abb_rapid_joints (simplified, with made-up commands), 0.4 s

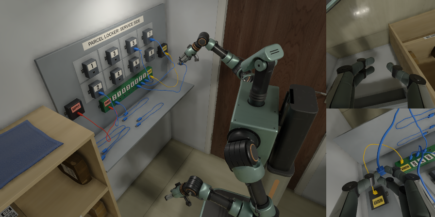R joints 34 71 98 69 -89 -51, 557 -540 1094, 61 -4 -79, 43 85 29, 0, tips 0 -10 144, 12 15 147, -12 -1 141. L joints -34 9 132 11 -64 -117, 367 230 713, 56 -11 -82, 47 86 20, 26, tips 0 22 145, 12 -22 147, -12 -21 146. Torso joints 620. Base. Camera 98 849 1849, 32 -71 -62, -93 -37 -5
T_ROB_R: MoveAbsJ [33.8,71.4,97.8,68.7,-88.8,-51.3], v10, fine, tool0;
T_ROB_R: g_MoveTo 0.0;
T_ROB_R: Set_thumb [0.0,-9.8,143.9];
T_ROB_R: Set_index [11.5,14.8,146.8];
T_ROB_R: Set_middle [-11.5,-1.1,141.2];
T_ROB_L: MoveAbsJ [-33.5,9.0,132.3,11.1,-63.7,-116.5], v10, fine, tool0;
T_ROB_L: g_MoveTo 26.5;
T_ROB_L: Set_thumb [0.0,22.2,145.1];
T_ROB_L: Set_index [11.5,-21.7,146.5];
T_ROB_L: Set_middle [-11.5,-21.1,146.2];
Set_torso [619.9];
Set_base [0.0,0.0,0.0];

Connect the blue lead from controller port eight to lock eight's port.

T_ROB_R: MoveAbsJ [44.4,59.8,86.4,62.6,-84.6,-60.7], v200, fine, tool0;
T_ROB_R: Set_thumb [0.0,3.2,137.5];
T_ROB_R: Set_index [11.5,-6.2,137.8];
T_ROB_R: Set_middle [-11.5,-2.9,140.2];
T_ROB_L: MoveAbsJ [-33.4,9.1,132.2,11.2,-63.8,-116.4], v10, fine, tool0;
T_ROB_L: Set_thumb [0.0,22.3,145.1];
T_ROB_L: Set_index [11.5,-21.6,146.3];
T_ROB_L: Set_middle [-11.5,-21.4,146.3];
